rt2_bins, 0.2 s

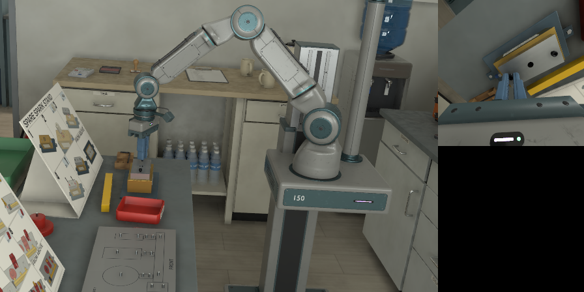R 30 -546 88, 0 -1 -100, 90 -43 1, 8. Base. Camera 1688 -458 734, -94 8 -34, 6 99 9

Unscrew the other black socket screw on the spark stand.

0 128 128 128 128 128 129 143 128 128 128
